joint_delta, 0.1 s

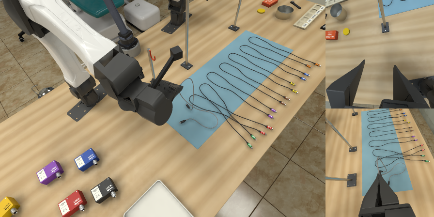R joints 0 5 113 51 48 100, 391 -156 141, 15 67 -72, 99 -14 8, 0. L joints -86 -31 138 67 61 65, 186 430 112, 49 5 -87, -43 -86 -29, 75. Camera 596 -446 568, -40 39 -83, 80 60 -10

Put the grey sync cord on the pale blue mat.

R500515559431515498500
